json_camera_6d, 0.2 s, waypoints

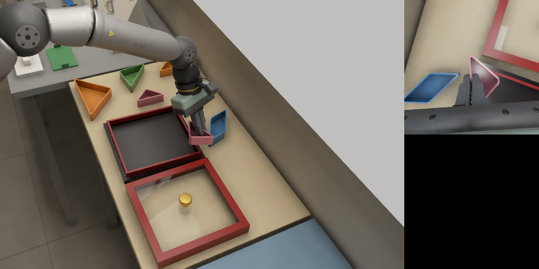R -3 -14 1089, 21 83 52, -67 51 -54, 2. Camera 853, 5 -70 -71
{"arm": {"position": [-0.003, -0.014, 1.089], "rotation": [0.714, 0.231, -0.661, -0.667, 0.510, -0.543], "gripper": 0.002}}

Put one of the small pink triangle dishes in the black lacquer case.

{"arm": {"position": [-0.060, -0.031, 1.111], "rotation": [0.524, 0.340, -0.781, -0.840, 0.360, -0.407], "gripper": 0.000}}
